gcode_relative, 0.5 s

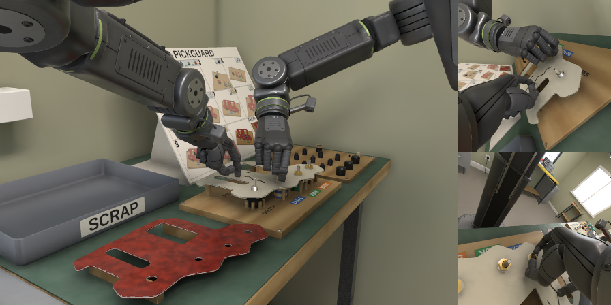R 438 -24 30, -5 4 -100, -79 61 7, 4, tips 15 27 90, 15 49 91, 5 38 53, -9 35 47, -18 35 43. L 495 78 34, 15 -2 -99, -32 94 -7, 0, tips 28 -66 80, 24 -93 101, 5 -33 54, -8 -32 50, -19 -32 46. Base. Camera -68 461 273, 78 -57 -26, -59 -81 1

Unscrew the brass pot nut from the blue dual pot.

T1 G91 G1 X-0.8 Y0.1 Z3.2 A0.0 B0.0 C0.0 S0.0
T2 G91 G1 X1.3 Y-2.5 Z7.3 A-2.0 B-0.5 C0.1 S0.3
